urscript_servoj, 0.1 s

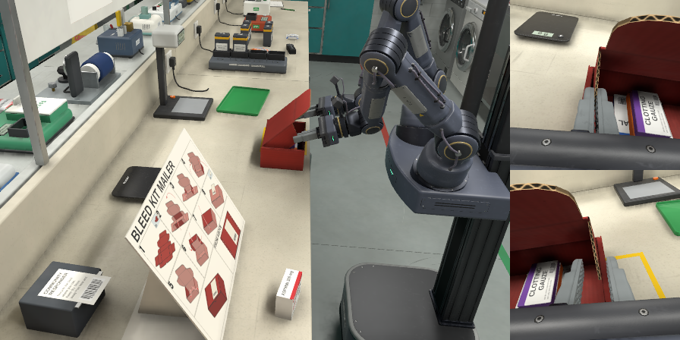R joints -52 48 -31 137 30 -60 2, 485 -98 105, 95 -3 -32, -5 -100 -5, 26. L joints -5 45 23 136 -146 80 147, 485 91 106, 94 3 -33, 5 -100 5, 2. Torso joints 531. Base. Camera 494 1404 744, 8 -86 -50, -99 -11 3
servoj([-0.9064, 0.8294, -0.5396, 2.3861, 0.5286, -1.0482, 0.0332]) # right
rq_move(195) # right
servoj([-0.0802, 0.7898, 0.4100, 2.3699, -2.5533, 1.3956, 2.5574]) # left
rq_move(251) # left
set_torso([0.531])
set_base([0.000, 0.000, 0.0000])

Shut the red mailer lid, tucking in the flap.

servoj([-0.9360, 0.7793, -0.5563, 2.4172, 0.5272, -1.0150, -0.0102]) # right
servoj([-0.0811, 0.7925, 0.4095, 2.3712, -2.5562, 1.4015, 2.5612]) # left
rq_move(255) # left
